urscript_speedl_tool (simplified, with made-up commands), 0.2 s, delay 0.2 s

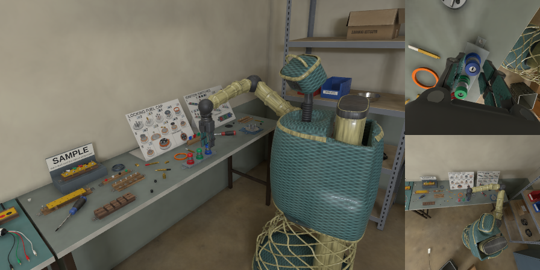R -7 660 1431, 0 100 0, 80 0 -60, 40. Base. Camera 735, -2 39 92, 100 6 0

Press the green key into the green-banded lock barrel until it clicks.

speedl(in_tool([0.001, -0.001, -0.044, 0.00, 0.00, 0.00]), a=5)
rq_move(160)
set_base([0.000, 0.000, 0.00])
